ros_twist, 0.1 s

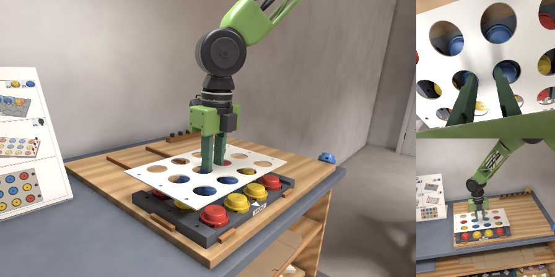R 1018 171 72, 0 0 -100, -67 -75 0, 29. Base. Camera 1043 732 301, -2 -96 -28, -100 1 5

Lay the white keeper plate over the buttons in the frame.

twist: {linear: {x: -0.038, y: 0.032, z: -0.066}, angular: {x: 0.00, y: 0.00, z: 0.00}}
gripper: {position: 0.018}
cmd_vel: {linear: {x: 0.000, y: 0.000}, angular: {z: 0.00}}
